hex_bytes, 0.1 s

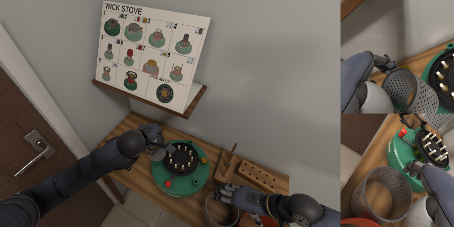R 229 642 148, 0 100 0, -84 0 54, 96, tips 15 -32 111, 21 125 112, 4 126 113, -13 126 108, -29 121 88. L -60 548 364, 3 99 12, -21 12 -97, 70, tips 15 -5 125, 24 -90 126, 6 -90 125, -10 -43 56, -22 -42 51. Base. Camera 770, 0 72 69, 100 0 0

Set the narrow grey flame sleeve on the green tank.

80080080080080080000080080080080080080080080080080080080080080080092A7E07DC8008008006CA800800800800800800800800800800800800800800800800800800
